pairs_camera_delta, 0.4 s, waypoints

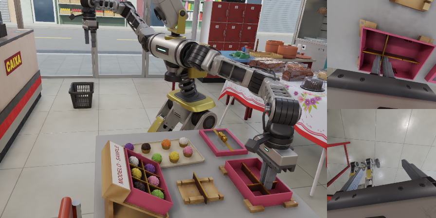R -396 -355 1382, -5 92 38, -51 -35 78, 110. L 275 199 686, -6 92 38, -23 -38 90, 8. Camera 455, 6 -92 -38

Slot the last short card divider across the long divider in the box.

R: position x=+0 y=+0 z=+0 | L: position x=+0 y=-2 z=-1 grip=+12
